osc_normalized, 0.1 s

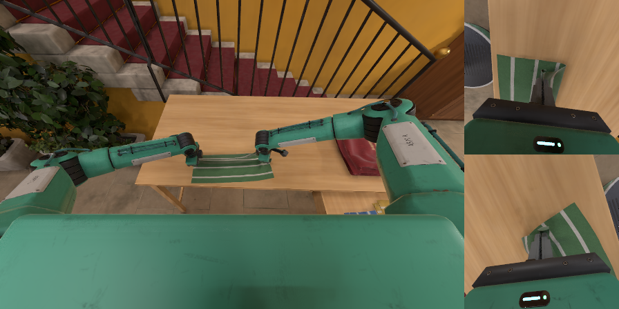R 561 -189 887, 17 -27 -95, -93 26 -24, 3. L 541 189 888, 17 -1 -99, 99 0 17, 2. Base. Head 0 57. Camera 126 1 1607, 54 0 -84, 0 -100 0

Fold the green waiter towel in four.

[-0.007, 0.000, -0.006, 0.000, 0.000, 0.000, 0.98, -0.005, 0.003, -0.001, 0.000, 0.000, 0.000, 0.96, 0.000, 0.000, 0.000, 0.000, 0.000]
